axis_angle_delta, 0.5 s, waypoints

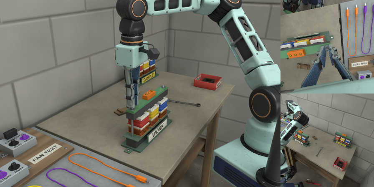R 306 325 181, 1 0 -100, -49 87 0, 12. Base. Camera -319 717 530, 76 -51 -40, -56 -83 0

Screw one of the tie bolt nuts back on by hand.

position: 0.0 0.0 -0.8; rotation: 0.00 0.00 -1.00 35.1; gripper: 0.0
base: 0.0 0.0 0.0
